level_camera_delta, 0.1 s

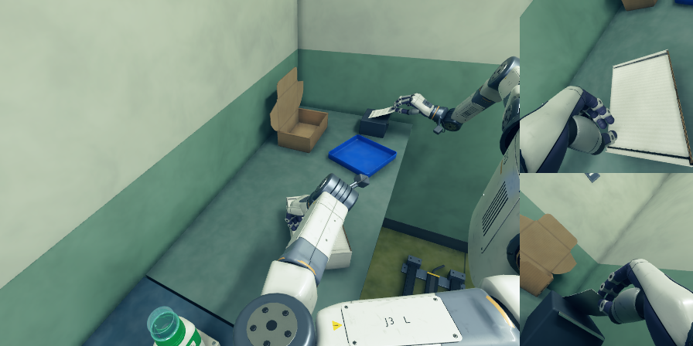R 532 656 1153, -67 46 58, -41 -88 23, 0, tips 15 42 123, 23 54 125, 5 53 125, -10 43 57, -22 42 52. L 79 634 513, 4 100 -5, 53 -7 -84, 10, tips 15 -34 125, 21 -59 125, 4 -59 125, -13 -60 122, -28 -62 109. Base. Camera 1564, -6 64 76, 100 9 0

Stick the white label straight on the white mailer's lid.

R498476500500500500501t502512495i499494497m500493496r500500500l500500500 L500500500500500500499t500500500i500499500m500499500r500501499l500500500 B500500500
